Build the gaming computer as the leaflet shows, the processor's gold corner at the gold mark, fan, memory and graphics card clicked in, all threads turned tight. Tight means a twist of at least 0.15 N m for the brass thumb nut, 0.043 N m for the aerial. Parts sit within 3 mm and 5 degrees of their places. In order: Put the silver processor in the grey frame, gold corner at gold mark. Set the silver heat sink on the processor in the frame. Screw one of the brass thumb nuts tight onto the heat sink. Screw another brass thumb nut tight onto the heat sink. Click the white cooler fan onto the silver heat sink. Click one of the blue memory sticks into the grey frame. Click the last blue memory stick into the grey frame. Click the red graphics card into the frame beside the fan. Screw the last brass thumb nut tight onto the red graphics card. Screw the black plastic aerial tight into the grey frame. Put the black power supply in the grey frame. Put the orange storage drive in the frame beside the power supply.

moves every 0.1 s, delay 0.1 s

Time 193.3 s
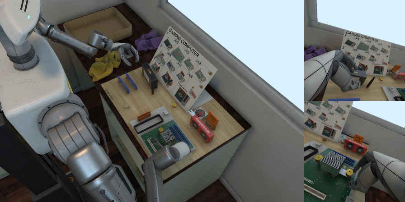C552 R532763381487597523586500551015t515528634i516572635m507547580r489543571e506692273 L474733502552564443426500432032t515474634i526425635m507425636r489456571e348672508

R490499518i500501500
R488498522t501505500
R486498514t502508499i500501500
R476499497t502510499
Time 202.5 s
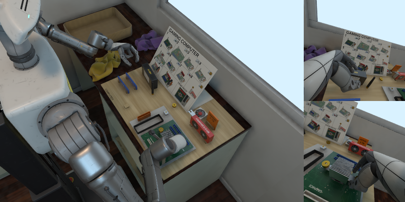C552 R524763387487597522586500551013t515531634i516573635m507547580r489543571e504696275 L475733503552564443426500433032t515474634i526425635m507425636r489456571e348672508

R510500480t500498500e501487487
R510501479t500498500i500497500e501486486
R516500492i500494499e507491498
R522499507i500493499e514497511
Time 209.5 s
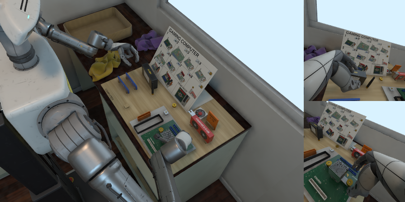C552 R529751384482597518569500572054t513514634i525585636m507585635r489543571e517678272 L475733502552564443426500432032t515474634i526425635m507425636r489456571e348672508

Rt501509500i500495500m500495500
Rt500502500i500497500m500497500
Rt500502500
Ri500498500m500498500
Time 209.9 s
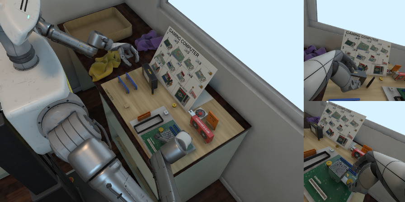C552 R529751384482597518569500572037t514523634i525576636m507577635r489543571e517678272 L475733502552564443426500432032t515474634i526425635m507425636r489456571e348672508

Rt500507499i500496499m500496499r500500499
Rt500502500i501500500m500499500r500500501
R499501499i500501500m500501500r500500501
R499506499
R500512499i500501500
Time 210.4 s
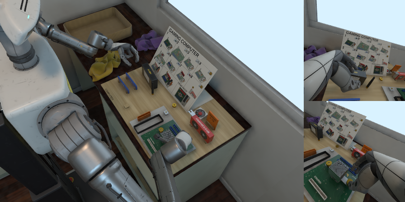C552 R529752384482597518569500572034t515526634i526576635m507576635r489543572e516679272 L475733502552564443426500432032t515474634i526425635m507425636r489456571e348672508

R500516499
R500518499
R499519500
R499519500e498510506
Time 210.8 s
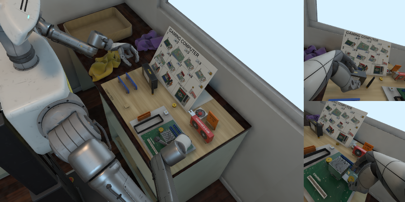C552 R529759384481597518569500572035t514526634i526576635m507576635r489543572e514684273 L475733502552564443426500432032t515474634i526425635m507425636r489456571e348672508

R500512499e500505504
R500503499e501501502
Re500500501
hold
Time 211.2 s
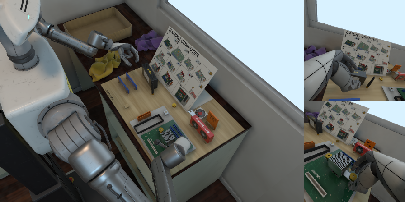C552 R529763384481597518569500572035t514526634i526576635m507576635r489543572e514685274 L475733502552564443426500432032t515474634i526425635m507425636r489456571e348672508

Rt500501500i500498500m500498500
Rt501504500i500495500m500495500
R499499499500499500500i500495500
Rt501504500i500495500m500495500
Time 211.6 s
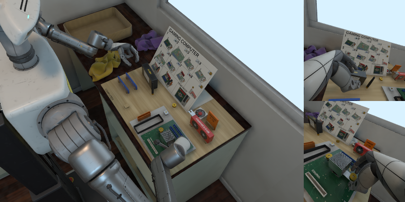C552 R529763384481597518569500572029t515528634i526573635m507573635r489543572e514685274 L475733502552564443426500432032t515474634i526425635m507425636r489456571e348672508

Rt500503500i500495500m500495500
Rt500503500i500495500m500495500
R500499500t500503500i500495500m500495500
Rt500499500i500495500m500499500
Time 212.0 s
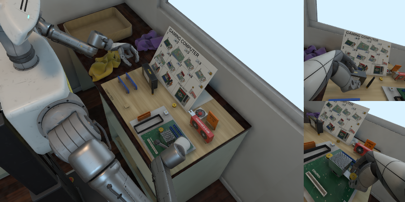C552 R529763384481597518569500573020t515531634i526567636m507568636r489543572e514684274 L475733502552564443426500432032t515474634i526425635m507425636r489456571e348672508

Ri500494500m500501500
Rt501507499i499497499m500496499r500500499
R499500499500501500500t502519495i498493497m500491496r500500497
R499500499500504500500t502520494i498493496m499491496
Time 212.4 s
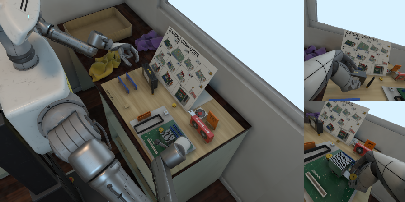C552 R529763384481597518569500573018t515531634i526564636m507566636r489544571e514685274 L475733502552564443426500432032t515474634i526425635m507425636r489456571e348672508

R499499499500508500500t502521493i498491496m499490496r500500497
R499499498500512500500t502522493i498490497m499490496r500500497
R499499498500515500500t502521493i498490497r500500497
R499499498500517499500t501520493m500489495r500500497
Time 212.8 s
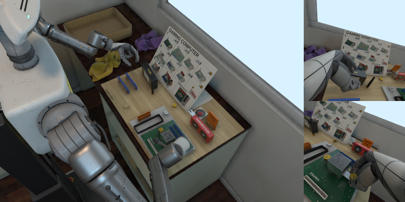C552 R528763384483596520578500563016t516533634i525564635m506566635r489544567e509690273 L474733502552564443426500432032t515474634i526425635m507425636r489456571e348672508

R499499498500517499500t501520494m500488495r500501497
R500499497500517500500t502522492i498490496m499486494r500501497
R500500497500517500500t502525491i498489496m499484493r500501497
R500500497499517500500t502528489i498488495m499482491e487518508
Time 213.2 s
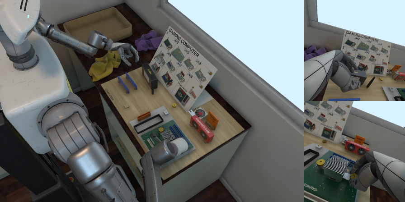C552 R528763385489596524591500542015t516534634i525563635m507567636r489545563e501699275 L474733502552564443426500432032t515474634i526425635m507425636r489456571e348672508

R499499497499517500500t502528489r500501498
R499499497500517500500t502528489
R499500496500517499500t502527490m497481491r500502499
R499500496499516499500t502528489i498490496
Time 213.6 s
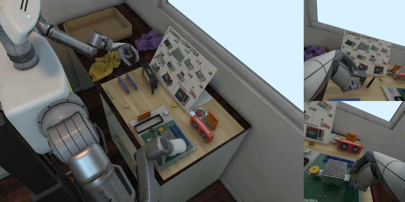C552 R528763385495596526598500519015t516534634i526562635m509568636r489546561e494707279 L475733502552564443426500432032t515474634i526425635m507425636r489456571e348672508

R500500496499515500500t502527489m497480490e490514513
R500500497500513500500t502527490e493510511
R500500496500509500500t502527489
R500500495499505500500t501526490i498492497m501479490
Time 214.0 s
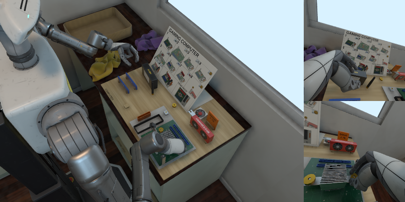C552 R528763385501596527600499500012t516536633i526560634m505569636r489547560e490711283 L474733503552564443426500432032t515474634i526425635m507425636r489456571e348672508

Rt501526490i498493497
Rt501526490
Rt501526490
R500499498500500500500t501526490
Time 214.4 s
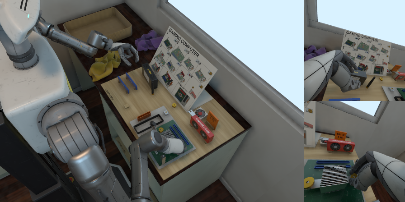C552 R528763385501597526600499497013t516535633i526560634m509568636r489547560e490712284 L474733502552564443426500432032t515474634i526425635m507425636r489456571e348672508

Rt501526490
Rt501526490
Rt501526489
R500499499500500500500t501526489
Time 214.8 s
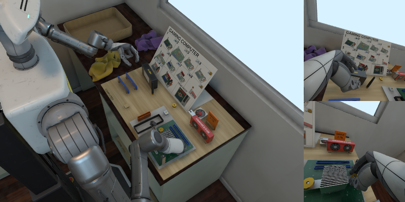C552 R528763385501597526600499497013t516535633i526560634m509568636r489547560e490712285 L475733502552564443426500433032t515474634i526425635m507425636r489456571e348672508

Rt501526489m496479489
Rt501526490i498494498
Rt501526490
Rt501525490
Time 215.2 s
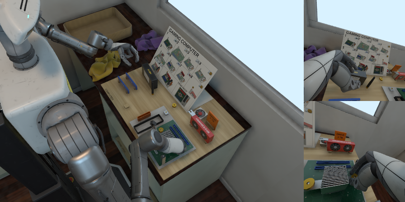C552 R528763386502597526600499496011t516536633i525558634m504568636r489547560e490713285 L474733502552564443426500432032t515474634i526425635m507425636r489456571e348672508

Rt501525490i499496498m502479489
Rt500522492i499497499m502481491
Rt500509497i500499499m501492497
Rt500499500i500499500m499500500
Ri500500499m499501500
R499500497i500501500m499501500
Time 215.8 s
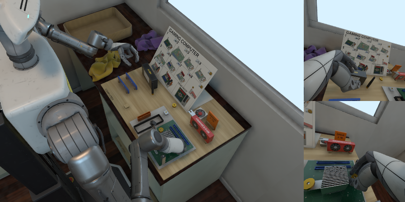C552 R528763385502597526600499496015t516534633i525559634m504570636r489547560e490712285 L474733502552564443426500432032t515474634i526425635m507425636r489456571e348672508

Rt500500499m499501500
Rt500498500i499502500m499502500
Rt499494500i500508500m500506499r500499502
R500500498t499492501i500515501m501506499r500497506
Rt499495501i500516501m502503500r500497507
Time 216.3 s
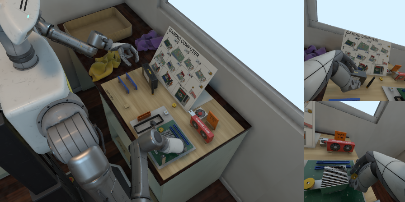C552 R528763385502597526600499496024t515530633i525566634m504574636r489546561e490712285 L474733502552564443426500433032t515474634i526425635m507425636r489456571e348672508

Ri500508501m502500500r500498507
Ri500500501m502499500r500499505
Rr500500503
hold
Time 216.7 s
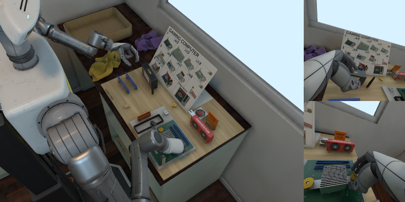C552 R528763385501597526600499497033t515526634i525576636m506575636r489543570e490712285 L475733502552564443426500433032t515474634i526425635m507425636r489456571e348672508

Rr500500501
hold
R500500496500495500500
R500500492500488501500
R500500492500484501500
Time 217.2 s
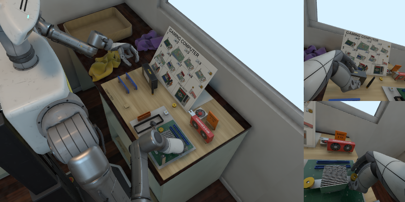C552 R528763384500597526600499502033t515526634i525575636m507575636r489543571e492710282 L474733502552564443426500432032t515474634i526425635m507425636r489456571e348672508

R501499496500482500500
R501499499501481500500e520478487
R501499499501481501500
R501499499500481501500
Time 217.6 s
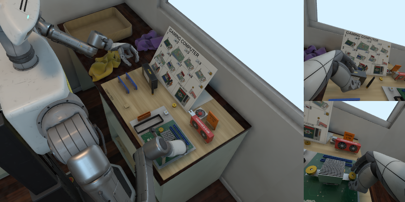C552 R528764383493597524596500528033t515526634i525575636m507575636r489543571e499701276 L474733502552564443426500432032t515474634i526425635m507425636r489456571e348672508

R501499500501481500500
R501499500501481500500
R501499500500481500500
R501499500500482501500
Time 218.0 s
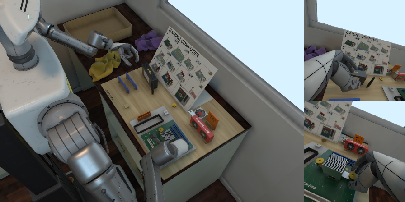C552 R529764383487597521585500553033t515526634i525575636m507575636r489543571e506692273 L474733502552564443426500432032t515474634i526425635m507425636r489456571e348672508

R500499500501483501500
R500499499501486500500e517481501
R500498499501490500500
hold
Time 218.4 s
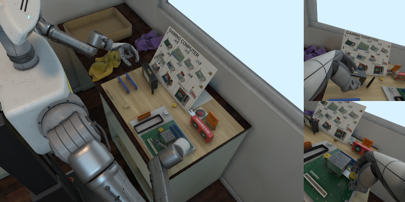C552 R529764383482597518571500571033t515526634i525575636m507575636r489543571e513685273 L475733502552564443426500432032t515474634i526425635m507425636r489456571e348672508

hold
hold
R500499499500500500500
Rt500501500i500498500m500498500
R500500501t501504500i500494500m500495500
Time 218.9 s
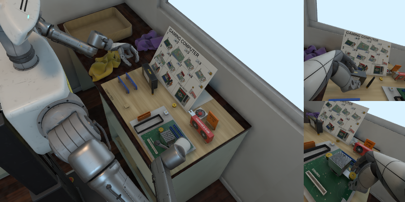C552 R529763383481597518569500572032t515526634i525575636m507575636r489543571e513684273 L475733502552564443426500432032t515474634i526425635m507425636r489456571e348672508

R499500503t501505500i500494500m500495500
R499499503i500493500m500494500
Rt501504500i500493500m500494500
Rt500499500i500493500m500494500
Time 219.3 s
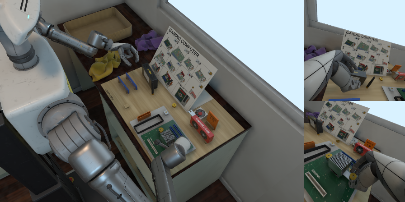C552 R529763384481597518569500572020t515530634i525566636m507567636r489543571e514685274 L475733502552564443426500432032t515474634i526425635m507425636r489456571e348672508

Rm500494500
Rt501510498i499494498m500496498r500500499
R499500499t502523493i498490495m500492495r500500497
Rt504533487i497485493m499487492
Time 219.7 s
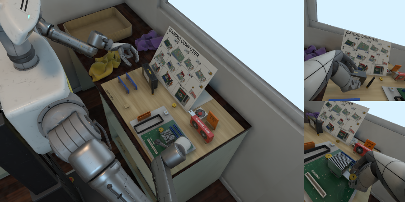C552 R529763384481597518569500572017t515531634i525564636m507565635r489543570e514685274 L475733502552564443426500432032t515474634i526425635m507425636r489456571e348672508

Rt504532488r500500497
R499499500500503500500t503531488i497484494r500500497
R499499499500507500500t503530488r500500497
R499499499500511500500t503531488i498484494m500487494r500500497
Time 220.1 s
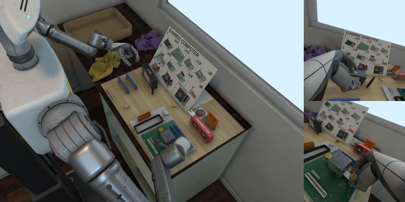C552 R529764384482597519572500569016t516532634i525564636m506565635r489543566e512686274 L475733502552564443426500432032t515474634i526425635m507425636r489456571e348672508

R499499499500515500500t503530488r500501497
R499499498500517500500t503530488r500501497
R499499498500517499500t502527490i497487495r500501497
R499499498499516499500t501521493i498490496m499489495r500501498
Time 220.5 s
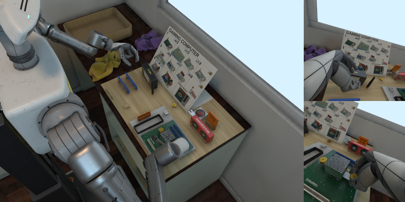C552 R529763384486596523586500551014t516533634i526562635m507566635r489544562e505694274 L474733502552564443426500432032t515474634i526425635m507425636r489456571e348672508

R500499498499517500500t502523492i498489496m499487494e487517507
R500499497500517500500t502526490i497488495m499485493r500502499
R499499497500517499500t503529489i497488495m499483492
R499499497500517499500t503529489
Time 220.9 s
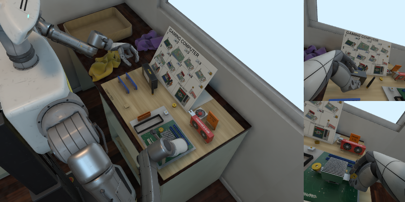C552 R528763385492597525596500529014t516534633i526561635m507567636r489546560e498702277 L474733502552564443426500432032t515474634i526425635m507425636r489456571e348672508

R499499497500517500500t502529489e487517512
R499499497500516500500t502529489m499481491
R500499498500515500500t502528489
R500499498499513500500t502528489
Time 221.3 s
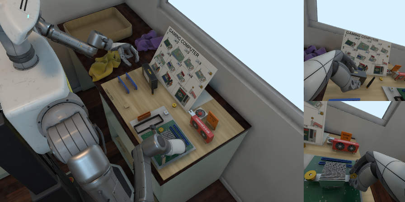C552 R528763384498596526600500507014t516534634i527561635m507568636r489547560e492709281 L474733502552564443426500432032t515474634i526425635m507425636r489456571e348672508

R500499497499510500500t503529489
R500500497500506500500t502529489
Rt502528489i497491496
Rt502528489m498480490
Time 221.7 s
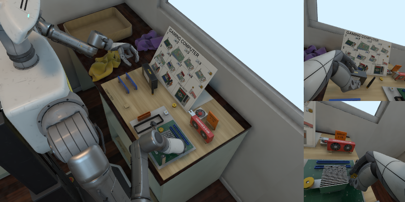C552 R529763385501597526600500497013t516535633i526559634m507568636r489547560e490712284 L474733503552564443426500432032t515474634i526425635m507425636r489456571e348672508

Rt502528489
R500499498500500500500t502528489
Rt502527489
Rt502527489i498492497
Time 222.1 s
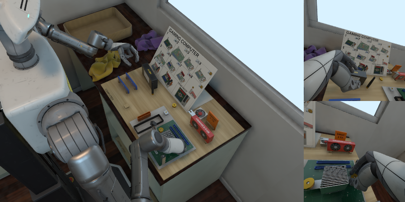C552 R529763385501596526600499497012t516535633i525558634m505568636r489547560e490712285 L474733502552564443426500432032t515474634i526425635m507425636r489456571e348672508

Rt502527489
Rt502526490i499493497
Rt501513496i499497499m500490496
Rt500499500i500500499m500499500
Ri500501500m500501500
Rm500501500
Rt500500499i499500500m500501500
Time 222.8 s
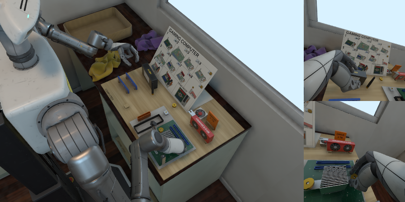C552 R529763385501596526600500497017t516532634i525561635m505569636r489547560e490712285 L474733502552564443426500433032t515474634i526425635m507425636r489456571e348672508

Ri499501500m500502500
Rt499496500i500506500m500505500r500499501
Rt499492500i500514500m500506499r500498505
Rt499492501i500515500m501504499r500499506
R499500499t499497500i500509500r500499506
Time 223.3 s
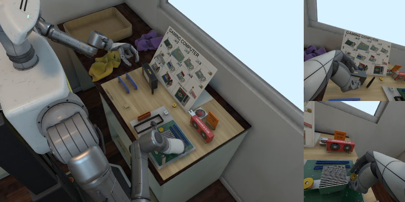C552 R529763385501597526600500497033t514525634i525574635m506575636r489545565e490712284 L475733502552564443426500433032t515474634i526425635m507425636r489456571e348672508

R499500500t500501501i500501501m501500500r500499505
Rr500499504
Rr500499503
Rt500501500
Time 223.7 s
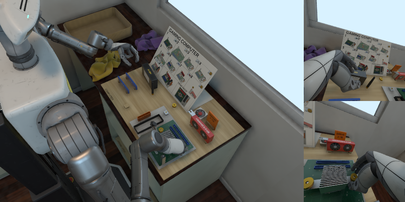C552 R529763385501597526600500497033t515526634i525575636m507575636r489543571e490712285 L474733502552564443426500432032t515474634i526425635m507425636r489456571e348672508

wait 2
R500499496498494500500
R500499493496487500500
R500499495496483500500
R500499498496482500500
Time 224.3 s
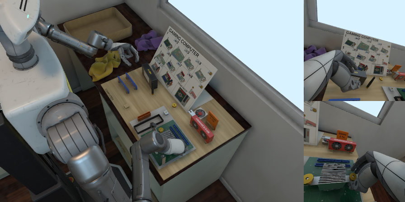C552 R528763383498597522600500509033t515526634i525575636m507575636r489543571e494708281 L474733502552564443426500432032t515474634i526425635m507425636r489456571e348672508

R501499500495482499500e523481494
R500499500495481499500
R500499500496481499500
R500499500496481499500
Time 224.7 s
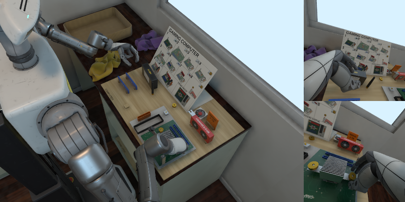C552 R529763383495599514593500536032t515526634i525575636m507575636r489543571e502700279 L475733502552564443426500432032t515474634i526425635m507425636r489456571e348672508

R499499500496482498500
R500498500497483498500
R499499500497484498500
R500499500497487498500
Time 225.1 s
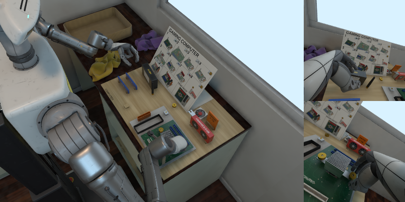C552 R529763383495600507581500559032t515526634i525575636m507575636r489543571e509694278 L475733502552564443426500432032t515474634i526425635m507425636r489456571e348672508

R499500500498490499500e512489501
R500499499499493499500
R499499499500496500500
hold
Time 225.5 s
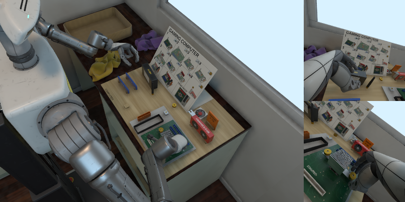C552 R529763383496600503572500569032t515526634i525575636m507575636r489543571e512691278 L475733502552564443426500432032t515474634i526425635m507425636r489456571e348672508

hold
hold
R500499501t501504500i500496500m500496500
R500499502t501505500i500494500m500495500
R499500502t501505500i500494500m500494500
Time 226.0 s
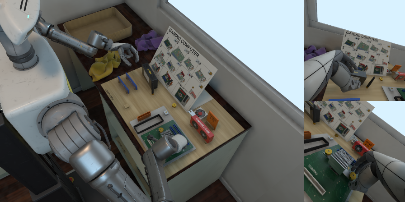C552 R529763384496600504572501570028t515528634i525573636m507573636r489543571e512691278 L474733502552564443426500432032t515474634i526425635m507425636r489456571e348672508

R499500500500500499500t501505500i500494500m500494500
Rt500499500i500494500m500494500
Rt500499500i500494500m500494500
Rt500503499i500498499m500499499
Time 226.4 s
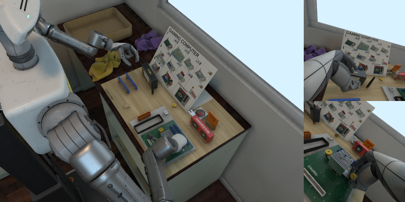C552 R528763384497600503572500570020t515530635i525566636m507567636r489543571e512691279 L474733502552564443426500432032t515474634i526425635m507425636r489456571e348672508

Rt502516496i499494498m500495497r500500499
Rt503527491i498490495m499490494r500500497
R499499499500501500500t504533487i498485494m499486493
R500499500500504500500t503531488r500500497
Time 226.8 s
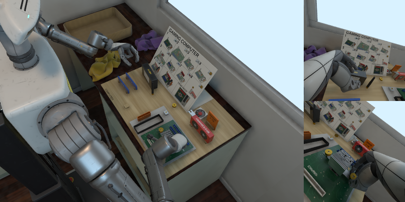C552 R528764384497600503572500569016t516533634i525565635m506566635r489543569e512692279 L475733502552564443426500432032t515474634i526425635m507425636r489456571e348672508

R500498500501508500500t503530488r500500497
R500498500501512500500t503528489i497487495m500487494r500500497
R500499499500515500500t503531488i496487495m500486494r500501497
R500499499500517500500t503528490i497488496m499487495r500501497
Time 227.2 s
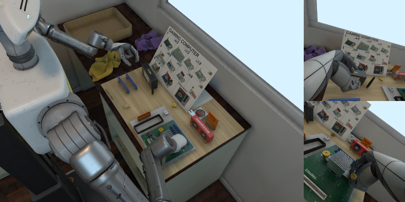C552 R528764385497600505581500559015t516533634i526563635m507566635r489543565e508697280 L474733502552564443426500432032t515474634i526425635m507425636r489456571e348672508

R500499499500517499500t502521493i498492497m499489495r500501497e491516510
R500499498499516499500t502521493r500501497
R500499498499516500500t502524492i498491497m499486494
R500499498500517500500t503527490i498490496m498484493r500501499
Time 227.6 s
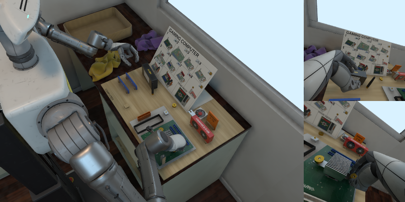C552 R528763385498600505592500538015t516534634i526562635m508567636r489545561e504703284 L474733502552564443426500432032t515474634i526425635m507425636r489456571e348672508

R500499497500517500500t503530488i498489496m498483492r500502499
R500499497499517500500t503530488m499482491
R500499498499517499500t503530488
R500499499500516499500t503529488e491513516
